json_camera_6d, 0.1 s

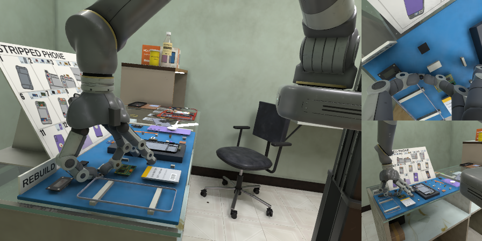R -172 113 474, -8 97 23, 65 -13 75, 8, tips 0 -17 158, 30 122 159, 0 14 160, -30 122 159. Base. Camera 240, 10 -97 -21
{"arm": {"position": [-0.172, 0.113, 0.474], "rotation": [-0.759, -0.208, 0.618, 0.647, -0.129, 0.751], "gripper": 0.008, "thumb": [0.000, -0.017, 0.158], "index": [0.030, 0.122, 0.159], "middle": [0.000, 0.014, 0.160], "ring": [-0.030, 0.122, 0.159]}, "base": [0.000, 0.000, 0.000]}

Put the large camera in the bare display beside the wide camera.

{"arm": {"position": [-0.172, 0.113, 0.474], "rotation": [-0.758, -0.208, 0.618, 0.647, -0.129, 0.751], "gripper": 0.005, "thumb": [0.000, -0.016, 0.157], "index": [0.030, 0.121, 0.160], "middle": [0.000, 0.012, 0.159], "ring": [-0.030, 0.121, 0.160]}, "base": [0.000, 0.000, 0.000]}
